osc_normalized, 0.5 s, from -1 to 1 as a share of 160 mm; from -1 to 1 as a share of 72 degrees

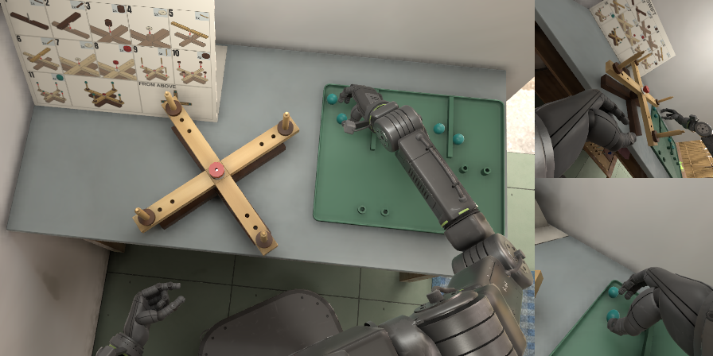R 506 -359 60, 14 32 -94, 91 -42 0, 41, tips 12 13 104, 20 66 106, 5 66 105, -8 34 56, -17 33 50. L 288 110 107, 1 -100 1, -91 0 41, 8, tips 12 -25 105, 13 -54 106, 6 -37 62, -8 -33 55, -18 -33 50. Base. Camera 187 -37 1130, 23 -10 -97, -40 -92 0

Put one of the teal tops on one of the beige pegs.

[-0.004, -0.005, -0.110, -0.005, 0.003, 0.000, -0.01, 0.000, 0.000, 0.000, 0.000, 0.000, 0.000, 0.000, 0.000, 0.000, 0.000, 0.000, 0.000, 0.000, 0.000, 0.000, 0.000, 0.000, 0.000, 0.000, 0.000, 0.000, 0.81, 0.000, 0.000, 0.000, 0.000, 0.000, 0.000, 0.000, 0.000, 0.000, 0.000, 0.000, 0.000, 0.000, 0.000, 0.000, 0.000, 0.000, 0.000]
